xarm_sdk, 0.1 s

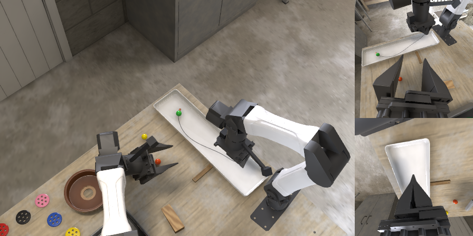R 204 -292 74, -2 0 -100, 6 100 0, 0. L 355 -133 181, -36 -79 -50, -83 51 -21, 50. Camera 5 257 1281, 33 -39 -86, -75 -66 1
right.set_servo_cartesian([204.2, -292.4, 73.8, 179.8, -1.3, 176.7])
right.set_gripper_position(0)
left.set_servo_cartesian([355.0, -133.4, 181.1, -157.1, -57.1, -141.0])
left.set_gripper_position(565)

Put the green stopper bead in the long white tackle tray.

right.set_servo_cartesian([198.8, -293.7, 50.2, 179.5, -4.2, 177.1])
right.set_gripper_position(4)
